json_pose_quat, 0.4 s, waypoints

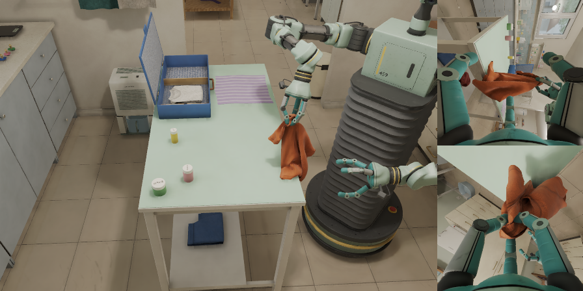R 585 -170 1070, 45 12 -88, -66 72 -24, 3, tips 0 -8 147, 11 5 147, -6 5 148. L 596 72 960, 57 -81 -14, 48 19 86, 120, tips 0 68 146, 59 -34 146, -59 -34 147. Base. Camera 1512 343 1855, -54 -52 -66, -68 73 -1
{"right": {"position": [0.585, -0.170, 1.070], "rotation": [0.241, -0.375, 0.894, -0.032], "gripper": 0.003, "thumb": [0.000, -0.008, 0.147], "index": [0.011, 0.005, 0.147], "middle": [-0.006, 0.005, 0.148]}, "left": {"position": [0.596, 0.072, 0.960], "rotation": [0.655, 0.637, 0.405, 0.027], "gripper": 0.120, "thumb": [0.000, 0.068, 0.146], "index": [0.059, -0.034, 0.146], "middle": [-0.059, -0.034, 0.147]}, "base": [0.000, 0.000, 0.000]}

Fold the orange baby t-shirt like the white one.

{"right": {"position": [0.560, -0.171, 1.071], "rotation": [0.241, -0.389, 0.889, -0.028], "gripper": 0.044, "thumb": [0.000, 0.023, 0.124], "index": [-0.027, -0.016, 0.111], "middle": [0.031, -0.017, 0.109]}, "left": {"middle": [-0.059, -0.035, 0.146]}, "base": [0.025, 0.015, -0.026]}
